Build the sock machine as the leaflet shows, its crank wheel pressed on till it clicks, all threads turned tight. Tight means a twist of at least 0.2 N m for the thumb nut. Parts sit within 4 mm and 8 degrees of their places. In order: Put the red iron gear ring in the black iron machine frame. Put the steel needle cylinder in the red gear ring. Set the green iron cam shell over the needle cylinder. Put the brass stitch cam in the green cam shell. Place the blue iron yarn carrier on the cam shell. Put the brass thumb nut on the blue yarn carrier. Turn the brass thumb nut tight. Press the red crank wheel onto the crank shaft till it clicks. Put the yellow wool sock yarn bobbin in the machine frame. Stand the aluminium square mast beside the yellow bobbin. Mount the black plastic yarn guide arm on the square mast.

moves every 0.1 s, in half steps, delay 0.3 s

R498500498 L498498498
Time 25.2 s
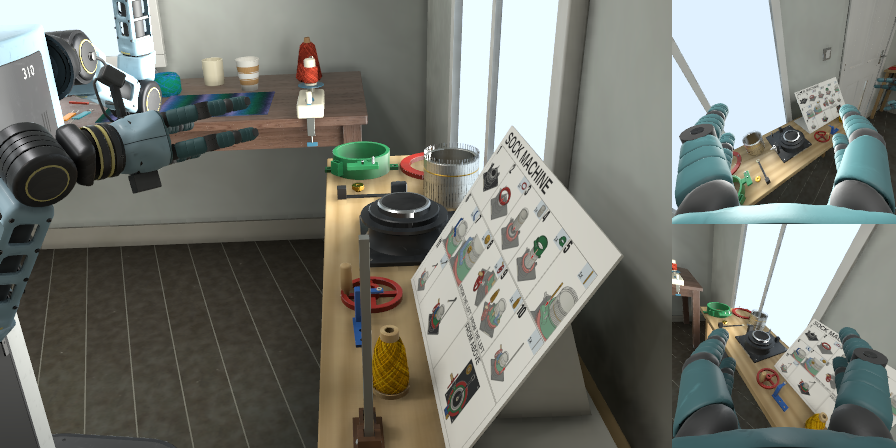C525 R461557449571507570567464435112t519434631i519566631m481566631r481434631e377615414 L441516582585513449447513416112t519566631i519434631m481434631r481566631e386585611

hold
L504500498502500500500
L514504497506500498500
L529508494510498499500e506500498
L545512494514498499500e510500499
L557518488518498497500e514498497
L571526486524498498500e516498499
L584534481530496496500e518500497
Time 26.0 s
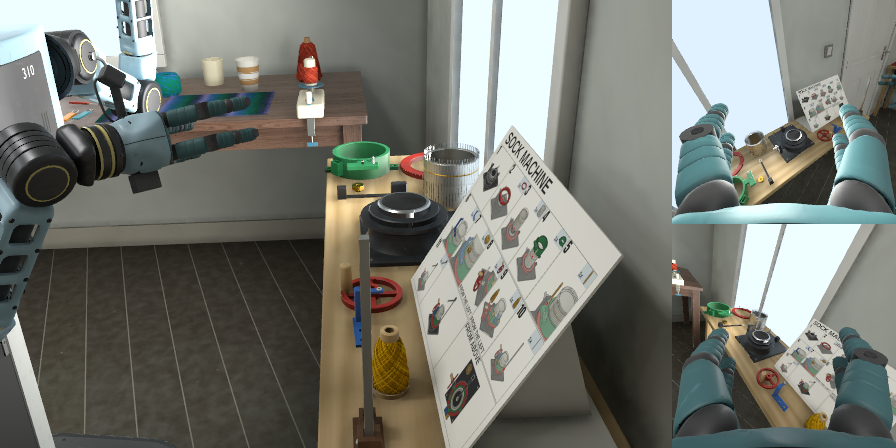C525 R461557449571507570567464435112t519434631i519566631m481566631r481434631e377615414 L445518581585515450448517416112t519566631i519434631m481434631r481566631e387585611

L594546477536496497500e520498498
L603556470543496495500e522498496
L607568464551500494500e523500494
L612580455559502493500e525498494
L611596447569504491500e527500492
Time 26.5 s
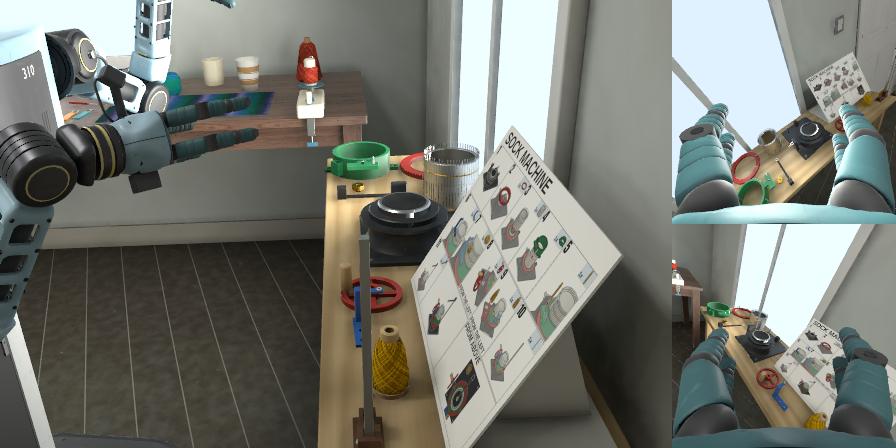C525 R461557449571507570567464435112t519434631i519566631m481566631r481434631e377615414 L463526578586524455450536421112t519566631i519434631m481434631r481566631e391584611

L607610438577508490500e527500492
L600624432585514489500e527500490
L590634423591520487500e525500490
R496498500 L579646416600526484500e523500490
L561656411604534482500e523500490
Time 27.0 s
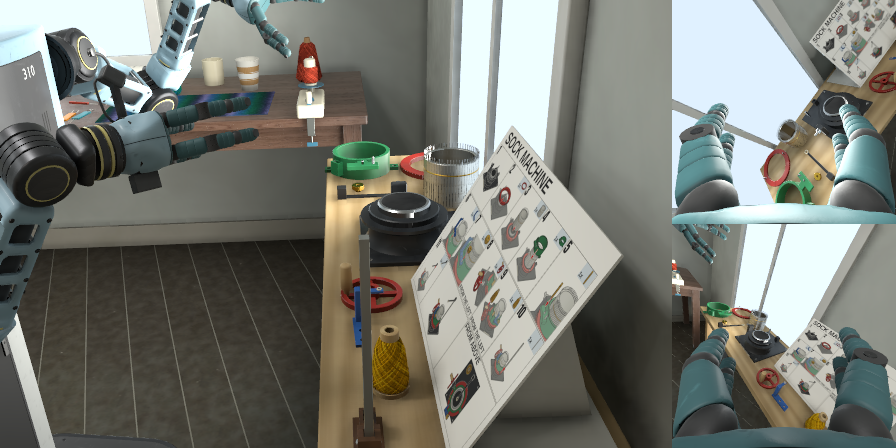C525 R461557449571507570567464435112t519434631i519566631m481566631r481434631e377615414 L487546567586538467450571450112t519566631i519434631m481434631r481566631e396584609

L544664405610542481500e521502492
L532662402614550475500e521500492
L543624409622558452500e525492494
L568552423629568418500e528478498
L585482439629574392500e532466503
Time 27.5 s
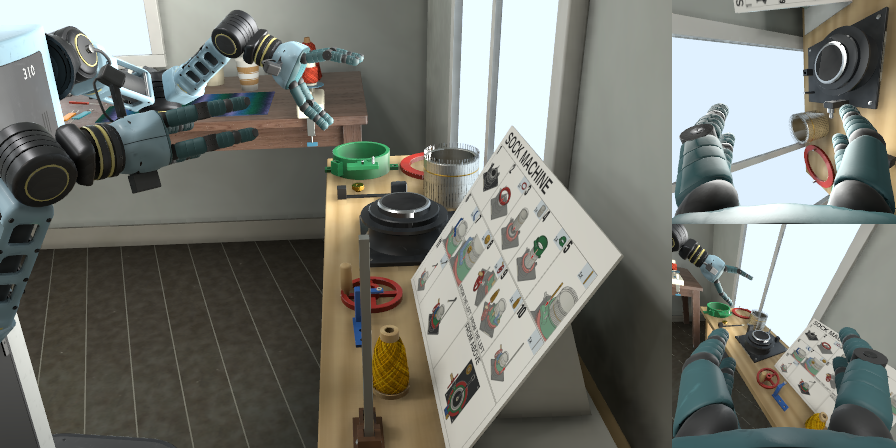C525 R460557449571507570567464435112t519434631i519566631m481566631r481434631e377615414 L500579550586547479458587524112t519566631i519434631m481434631r481566631e401584607

L576444448630580380500e532458505
L548448450632582380500e528454506
L516472451638584385500
L490500451644586385500
L471514456648588385500
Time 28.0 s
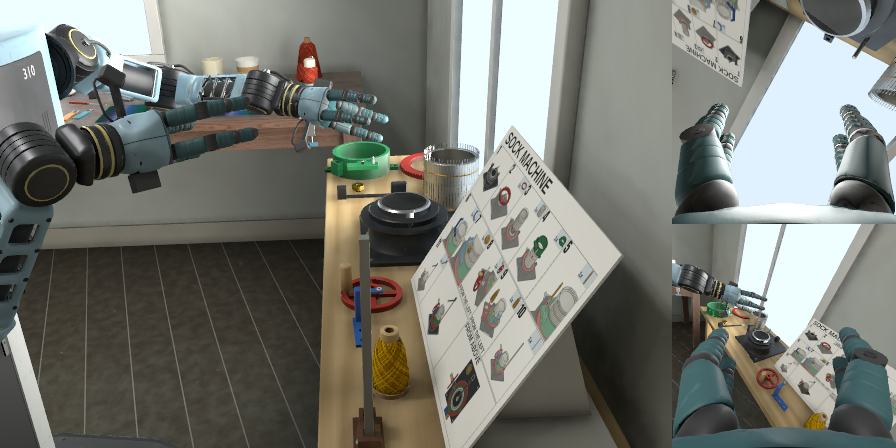C525 R461557449571507570567464435112t519434631i519566631m481566631r481434631e377615414 L516579536591509460536529589112t519566631i519434631m481434631r481566631e407578607

L459524461648590381500e535456495
L448538468646596383500e539456489
L438562477641602393500e543456483
L428592492635608412500e546456478
L426616518632606434500e544458475
